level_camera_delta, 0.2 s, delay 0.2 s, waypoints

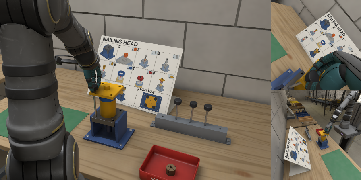R -138 386 743, -1 100 -1, 23 1 97, 19, tips 12 24 104, 20 56 105, 5 55 105. Base. Camera 605, 0 47 88, 100 0 0

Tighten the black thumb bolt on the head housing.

R499499502501553499486t506530487i498484494m500486493 B499500500
